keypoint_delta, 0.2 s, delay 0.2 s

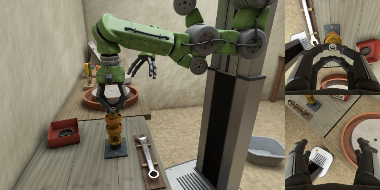R -9 241 937, -29 82 -49, -78 9 62, 126, tips 18 -74 147, 18 74 147, -18 74 147, -18 -74 147. L -106 262 575, 0 100 0, -100 0 -7, 13, tips 19 14 147, 18 -15 146, -18 -5 142, -18 6 142. Base. Camera 425, 0 36 93, 100 1 0

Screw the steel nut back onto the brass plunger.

R500500500500500501500500500 L514500494520499519481499485t500484493i500522490m500511495r500489495 B500500500
